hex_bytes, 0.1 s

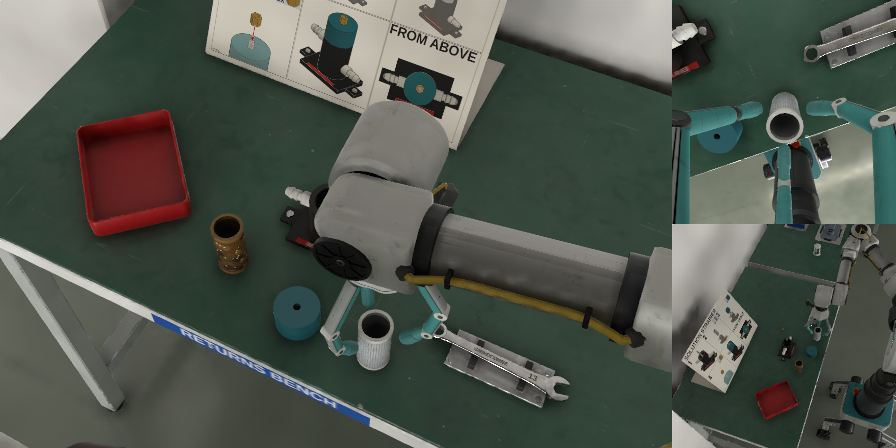R 43 772 387, 0 100 0, 20 0 -98, 55, tips 0 -33 199, 29 17 200, -29 17 200. Base. Camera 845, 0 83 56, 100 0 0

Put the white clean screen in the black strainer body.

800800800800800800B7480083480D7CC7D98018367D9800800800800
